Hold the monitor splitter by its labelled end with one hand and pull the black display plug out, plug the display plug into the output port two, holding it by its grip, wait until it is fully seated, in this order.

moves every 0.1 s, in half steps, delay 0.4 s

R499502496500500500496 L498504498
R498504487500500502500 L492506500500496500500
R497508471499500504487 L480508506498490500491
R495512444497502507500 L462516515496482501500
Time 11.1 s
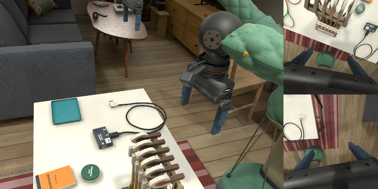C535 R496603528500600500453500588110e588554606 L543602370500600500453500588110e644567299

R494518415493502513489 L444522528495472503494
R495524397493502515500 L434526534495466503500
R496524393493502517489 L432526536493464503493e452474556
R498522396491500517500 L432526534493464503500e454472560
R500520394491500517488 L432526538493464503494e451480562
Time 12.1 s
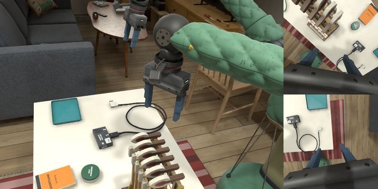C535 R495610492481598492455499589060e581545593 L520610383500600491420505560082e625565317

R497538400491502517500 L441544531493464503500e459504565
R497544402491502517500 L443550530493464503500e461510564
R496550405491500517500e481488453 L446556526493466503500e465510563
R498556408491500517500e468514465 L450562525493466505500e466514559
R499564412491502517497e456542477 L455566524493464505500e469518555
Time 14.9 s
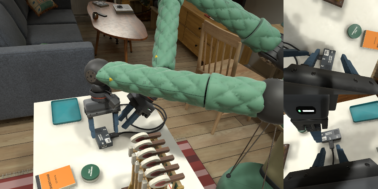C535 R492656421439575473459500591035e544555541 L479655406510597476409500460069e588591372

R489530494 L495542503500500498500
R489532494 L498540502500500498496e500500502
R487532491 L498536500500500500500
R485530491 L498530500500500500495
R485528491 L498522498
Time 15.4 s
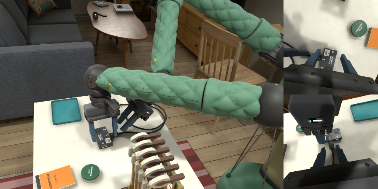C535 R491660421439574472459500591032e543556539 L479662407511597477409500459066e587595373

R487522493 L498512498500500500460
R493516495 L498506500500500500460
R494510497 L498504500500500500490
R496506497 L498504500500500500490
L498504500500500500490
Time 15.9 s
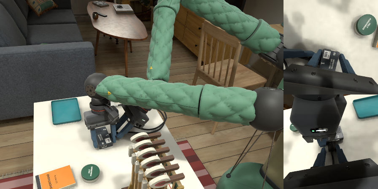C535 R488667419439574472459500591032e540561536 L479669407511597477409501459050e587599374

R500504498500500500468
R498502498
R498502498
hold
L498504498
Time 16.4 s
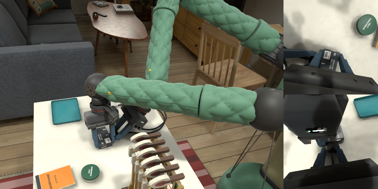C535 R487668419439574472459500591032e539562535 L479669407511597477409500459050e587599374

R499502496502500500500
hold
hold
R498502498
hold
R502502498
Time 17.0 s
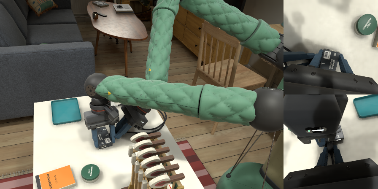C535 R487668419439574473459500591019e539562535 L479669407511597477409501459050e587599374

R506502501
R510502502
R516502503
R520502504
R523502507
R526504511
R523504517
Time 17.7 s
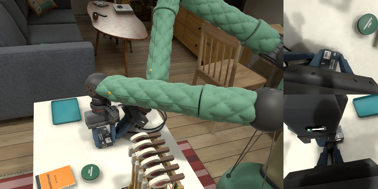C535 R488668419438574473460500591019e540562535 L480669408512597477409501459050e587599374

R504504519
R492504521
R486502522
R484502519
R482502511
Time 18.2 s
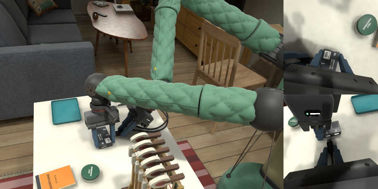C535 R492668423438574473459500591019e540562539 L479669408511597477409501459050e587599374

R481504502
R484504497
R489504494
R493502495
R494502497
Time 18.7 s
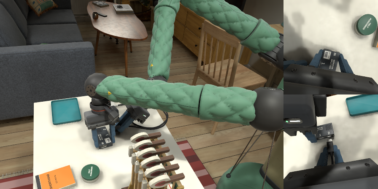C535 R488668427439574473459500591019e542562544 L479669408511597477409501459050e587599374

hold
hold
hold
R498504498
R496504497
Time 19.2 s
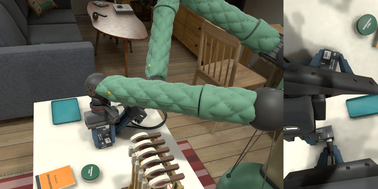C535 R486668427438574473459500591019e541562543 L479669408511597477409501459050e587599374

R497504495
R495504495
hold
R494504497
R493504497 L498506500500502500500
R491504494
R489504494 L500506500502504498500
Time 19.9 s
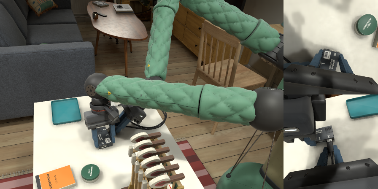C535 R486668427438574473459500591019e541562542 L479669407511597477409501459050e587599374

R487504493
R485504491498500502500 L500506502500504498500
R483504491 L502506502
R483504493 L503506505501506496500
R483504493
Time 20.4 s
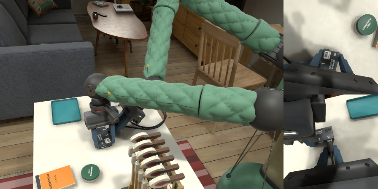C535 R485668426439574473459500591019e541562542 L479669407511597477409501459050e587599374

R485504493 L503506505503508496500
R487504493
hold
R487504493
hold
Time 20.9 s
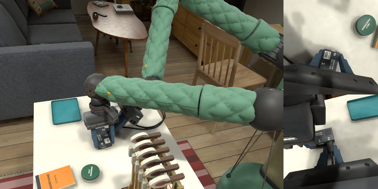C535 R483668425439574472459501591019e541563541 L479669407511596476409500459050e587600374

L505506507
hold
R491504496
R496504497 L505506505503506496500
R500504500 L503506505502504498500
R504504501
R506504501 L502506502502500498500
R506504499
R504504499502498498500
hold
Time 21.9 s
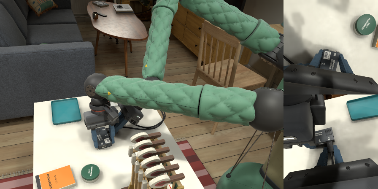C535 R483668426438574472459500591019e541563541 L479669407511597476409500460050e587599374

L496506497500498500500
hold
R498504498500500500500 L498504498500500500500
hold
hold
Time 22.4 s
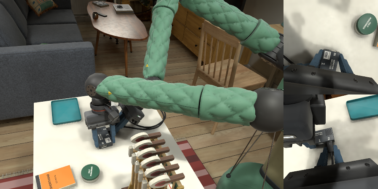C535 R484668426438573472459500591019e541563542 L479669408511597477408501460050e587599374

hold
R498502498500500500517 L498504498500500498518
hold
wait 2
L498502498
R502494498500500498500 L498494498
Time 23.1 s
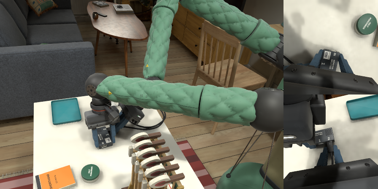C535 R484668426438573472459500591019e541563542 L479669408511597476408500460050e587599374

R508480502 L496484497
R515458505 L499464496
R522438512 L503442494
R531428518 L508430491e513438484
R540432524 L510430490500498500500e518436481
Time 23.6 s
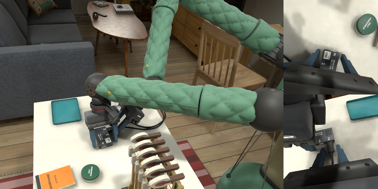C535 R484668426438574472459500591036e541562542 L479669408512597477408501460068e587599374

R540442524 L510438490e518442481
R533456519 L508452491
R520472512 L505470493
R509488506 L501486494
R504498501 L499496496
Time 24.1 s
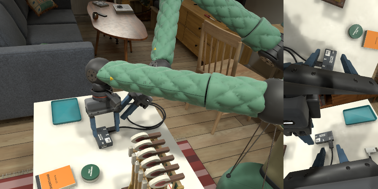C535 R492651431438574472459501591036e549553551 L481653406511597476409501460068e589589371

hold
hold
hold
hold
hold
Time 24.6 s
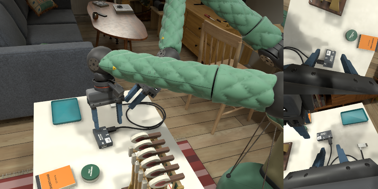C535 R497644434439574472459500591036e553549557 L483645405511596476409501459068e590585369

R499502496
hold
hold
hold
hold
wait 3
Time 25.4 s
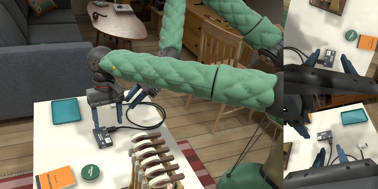C535 R497643434439574472459500591036e553549557 L483644405512596476409501459068e590585369

hold
hold
hold
hold
hold
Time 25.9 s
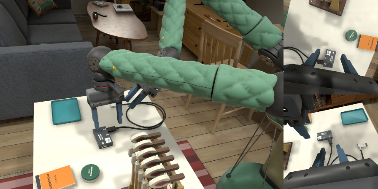C535 R497643434439574472459500591036e553549557 L483644405512596476409501459068e590585369

hold
hold
hold
hold
hold
